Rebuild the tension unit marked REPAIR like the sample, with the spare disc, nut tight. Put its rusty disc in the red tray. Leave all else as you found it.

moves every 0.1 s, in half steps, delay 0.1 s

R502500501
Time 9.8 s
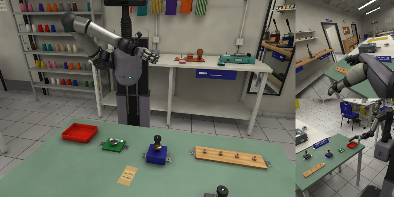C525 R513549468592539494499486401081t513490603i518589604m503590605r489590602e404510498

R502494501
R502482501e500482500
R503462499e499464502
R503442499e500448504
R503432499e498440508
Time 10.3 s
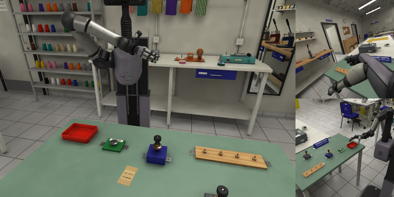C525 R513547468592539494499486401081t513490603i518589604m503590605r489590602e404508498

R502432501e498440508
R500438500e498442503
R500442500e500442500
R500448500e501442494
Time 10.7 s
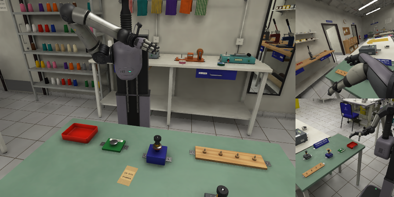C525 R513537468592539494499486401081t513490603i518589604m503590605r489590602e404499499

R503460499e504450489
Re504468489
R503490499
hold
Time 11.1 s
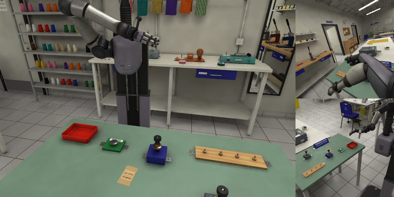C525 R513530468592539494499486401081t513490603i518589604m503590605r489590602e404491498

hold
hold
B502504500
B505511501
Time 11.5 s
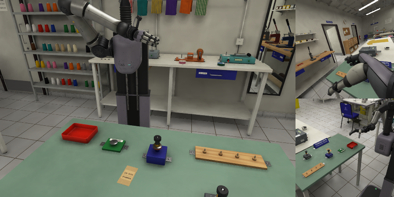C525 R513530468592539494499486401081t513490603i518589604m503590605r489590602e404491498

B509522501
B513532502
B517542502
B520550503
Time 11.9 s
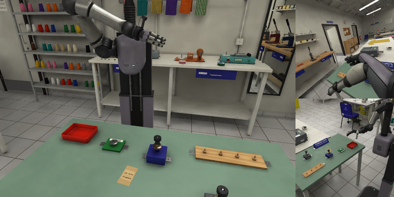C525 R522530463592539494499486401081t513490603i518589604m503590605r489590602e412490493

B522556503
B524561504
B526564504
B527567504
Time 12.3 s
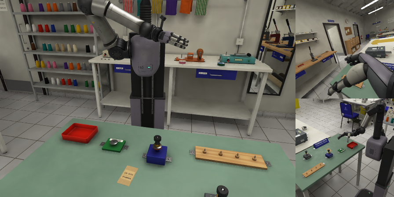C525 R546530452592539495500486401081t513490603i518589604m503590605r489590602e434490482

B527567504
B526566504
B525562504
B523558504
